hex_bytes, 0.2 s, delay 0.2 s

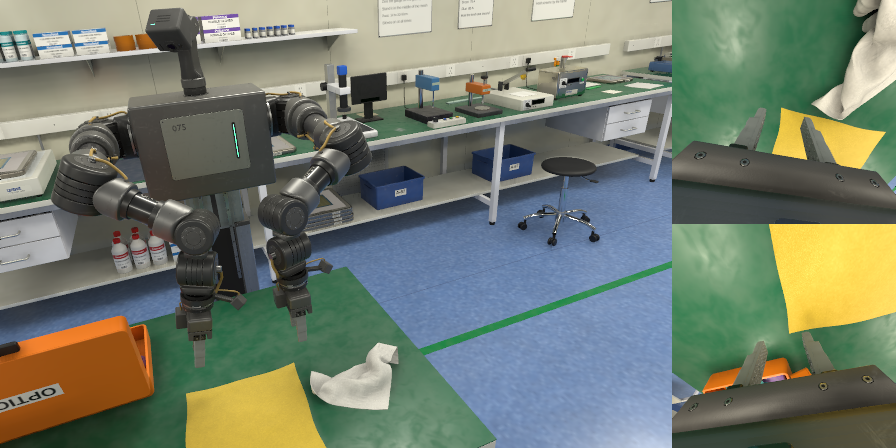R -343 680 804, -16 98 -6, 33 -1 -94, 50. L -129 680 872, 0 100 0, 34 0 -94, 50. Base. Camera 777, -3 43 90, 100 6 0

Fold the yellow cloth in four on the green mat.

7DA82E8628008008008C67CD82385B8008008008C7800800800
